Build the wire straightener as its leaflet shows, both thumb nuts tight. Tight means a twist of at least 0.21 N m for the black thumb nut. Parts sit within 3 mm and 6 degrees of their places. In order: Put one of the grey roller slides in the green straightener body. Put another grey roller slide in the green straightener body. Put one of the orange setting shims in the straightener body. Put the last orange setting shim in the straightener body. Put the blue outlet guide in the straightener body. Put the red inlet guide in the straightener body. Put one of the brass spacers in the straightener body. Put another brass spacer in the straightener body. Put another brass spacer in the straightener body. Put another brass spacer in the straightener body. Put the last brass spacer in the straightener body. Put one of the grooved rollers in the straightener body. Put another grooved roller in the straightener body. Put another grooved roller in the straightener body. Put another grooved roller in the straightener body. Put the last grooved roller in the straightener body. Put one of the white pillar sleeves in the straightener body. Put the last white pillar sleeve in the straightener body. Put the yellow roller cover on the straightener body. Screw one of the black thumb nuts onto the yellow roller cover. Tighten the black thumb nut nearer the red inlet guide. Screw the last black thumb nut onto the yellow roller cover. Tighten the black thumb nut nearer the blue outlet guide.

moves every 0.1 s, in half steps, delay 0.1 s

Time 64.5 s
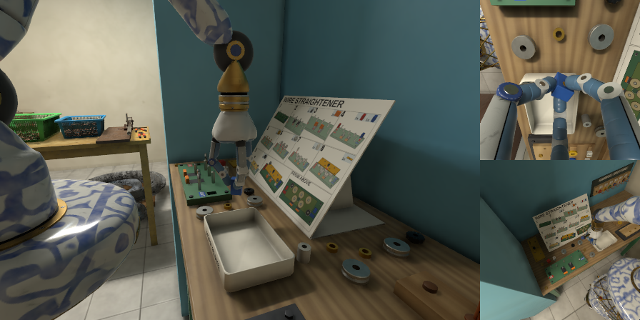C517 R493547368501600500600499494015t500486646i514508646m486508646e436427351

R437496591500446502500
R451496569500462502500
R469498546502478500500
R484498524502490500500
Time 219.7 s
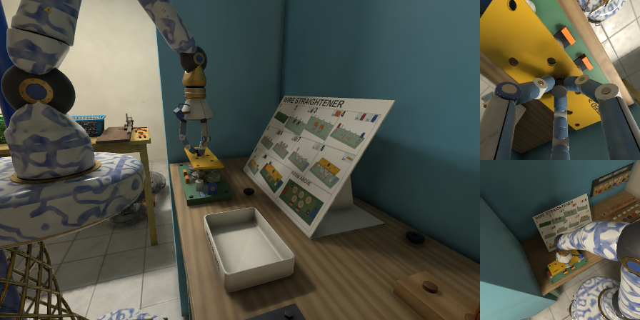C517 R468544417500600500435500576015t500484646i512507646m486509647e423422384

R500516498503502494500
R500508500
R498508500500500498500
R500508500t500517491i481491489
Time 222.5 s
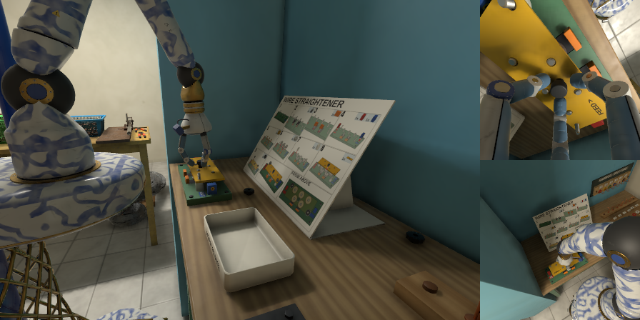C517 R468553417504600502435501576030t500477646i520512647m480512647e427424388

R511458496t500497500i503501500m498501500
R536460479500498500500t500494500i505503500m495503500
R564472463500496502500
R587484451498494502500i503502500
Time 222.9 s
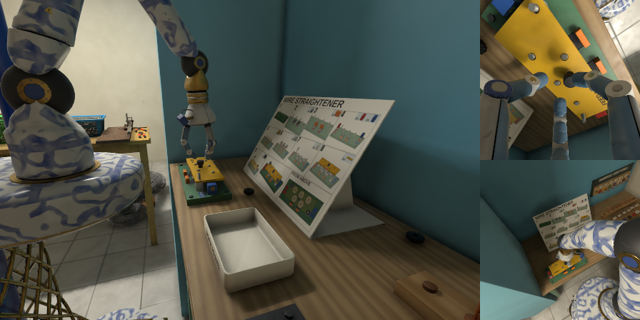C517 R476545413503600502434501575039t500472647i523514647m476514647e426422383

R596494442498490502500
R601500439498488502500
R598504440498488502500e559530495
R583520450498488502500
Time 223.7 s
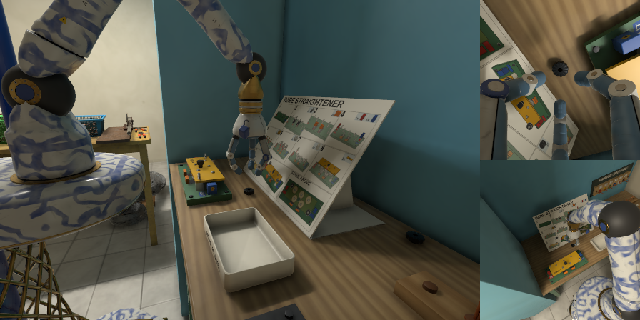C517 R506554395499600500425500566042t500471647i525515647m475515647e449434381

hold
hold
hold
R500518502500498500500
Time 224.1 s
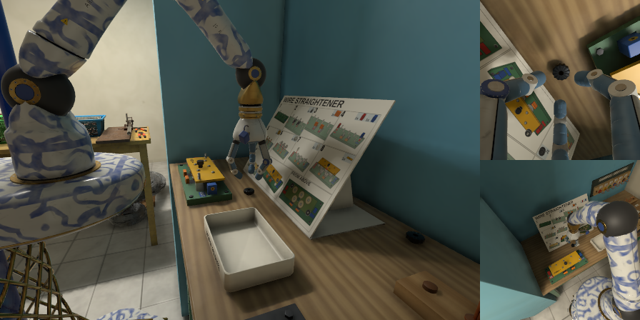C517 R506555395500600500425500566042t500471647i525515647m475515647e449434381

R500536502
R500542502
R498540500
R500534500
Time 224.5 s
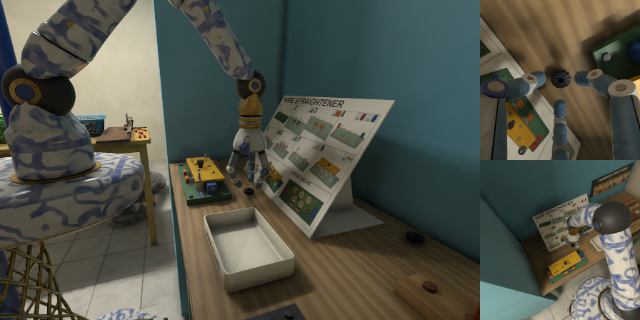C517 R506563395500600500424500565042t500471647i525515647m475515647e454439382

R500528500
R500516500
hold
hold
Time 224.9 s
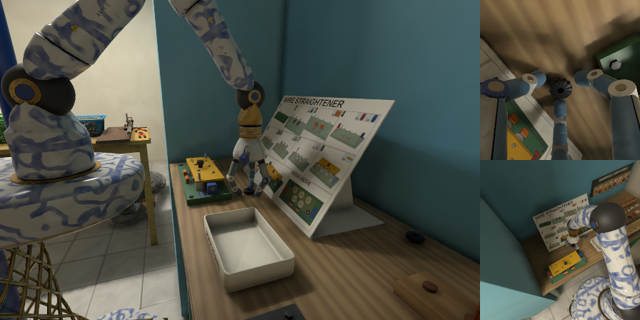C517 R506567395500600500424500565042t500471647i525515647m475515647e456441383

Rt500503500i498498500m503498500
Rt500505500i496497500m505497500
hold
Rt500505500i496498500m505497500
Rt500505500i496498500m505497500
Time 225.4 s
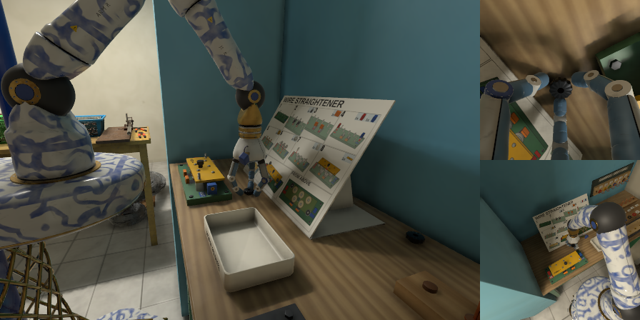C517 R506567395500600500424500565032t500477647i521512647m480512647e456441383

Rt500505500i496498500m505497500
Rt500505500i495497500m502499500
Rt500503498i495497497m505497497
Rt500509495i488493493m513493493
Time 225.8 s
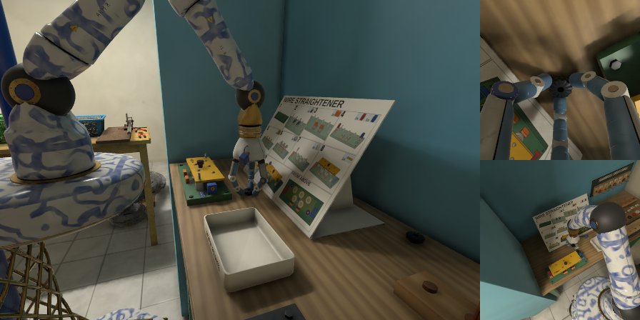C517 R506567395500600500424500565026t500480647i519511647m482511647e456440383

Rt500513493i483491490m518490490
Rt500510496i487493494m513492493
hold
hold
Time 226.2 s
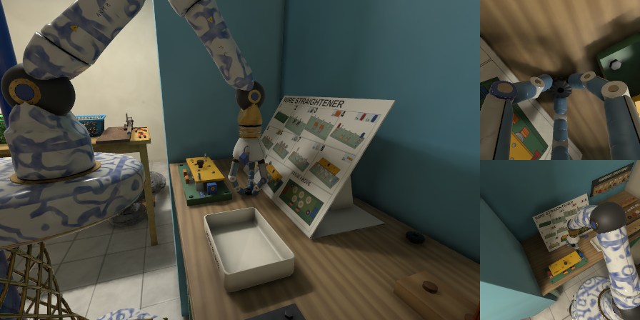C517 R506567395500600500424500565024t500480646i518510646m483510646e456441383

R500474502
R497446506
R488430514
R477428529500498500500t500510495i486493493m514492493
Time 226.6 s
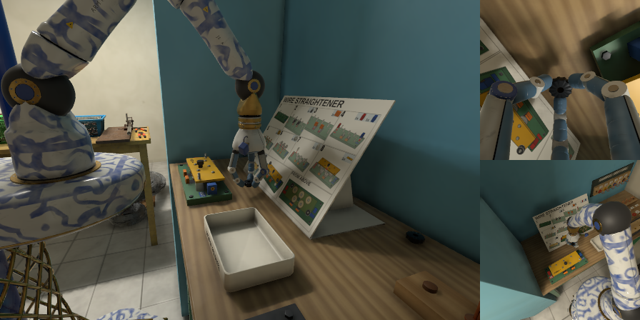C517 R505557397500600500424500565024t500480646i518510646m483510646e450435382

R459442552500488500500t500512494i484492492m515491492
R444462572500476502500t500513494i482491491m517489491
R434480585500456502500t500514494i481490490m518489490
R429492594500438500500
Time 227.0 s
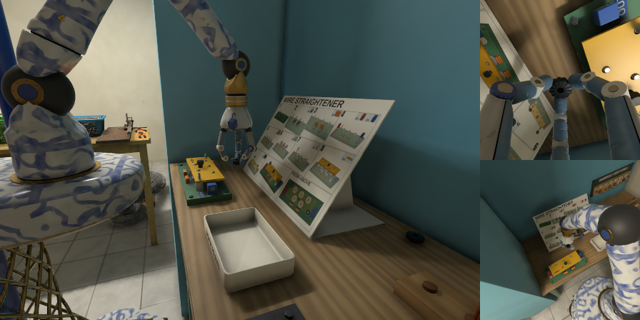C517 R493548411500600500413500549024t500481646i518510646m483510646e440429384

R427496594500430500500e473492528
R429496590500428502500
R429496590500432502500
R432496587500438500500
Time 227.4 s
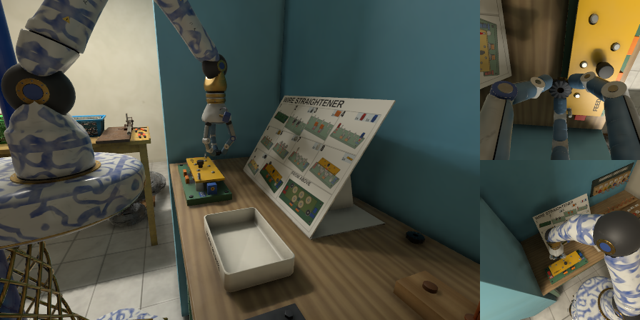C517 R477547431500600499400500498024t500481646i518510646m483510646e435428390

R445498570500454500500
R462498547502472502500
R482498524502488502500
hold
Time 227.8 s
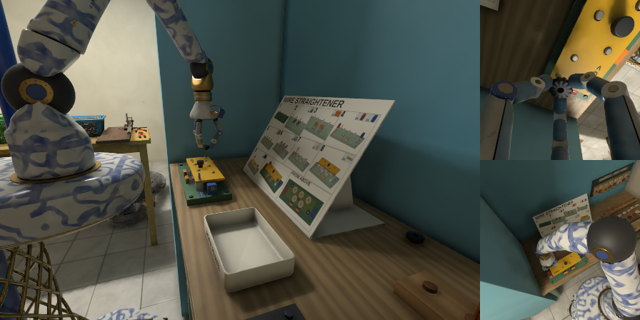C517 R468547442500600500404500473024t500481646i518510646m483510646e433428394

hold
hold
R502512500
R504522503
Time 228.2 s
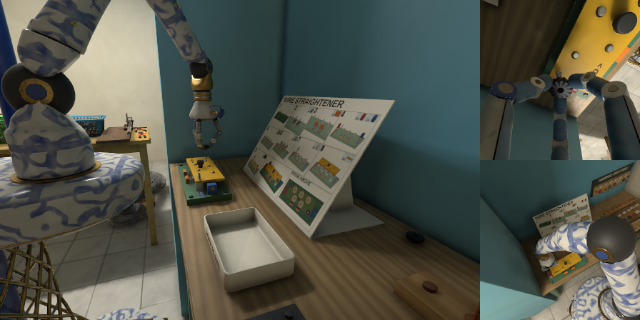C517 R468548443500600500404500473024t500481646i518510646m483510646e434429394

R504518503
R502510500
R500508498
R500506500
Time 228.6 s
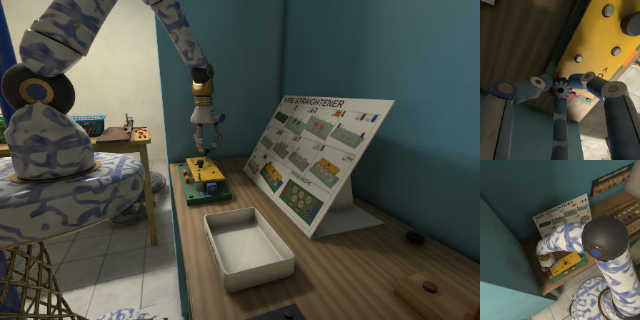C517 R469551443500600500404500474024t500481646i518510646m483510646e436430396

R500502500
hold
hold
R502510500t500512494i483492491m516489491
R502516500500506500500i484492492m515490492
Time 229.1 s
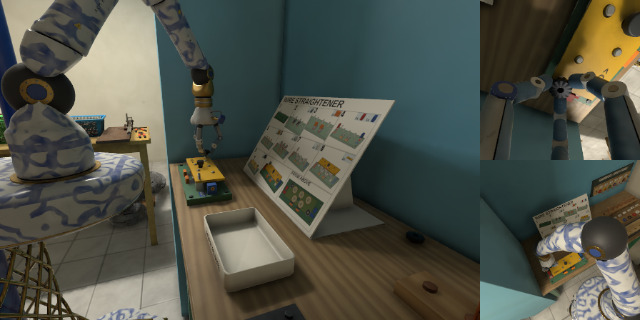C517 R469552443500600500404500474024t500481646i518510646m483510646e436430396

R500512500500546500500t500511495i485493493
R500504500502588500500m514491493
R500500502502606500500t500510496i486493493
R500502502500610500500m513491493
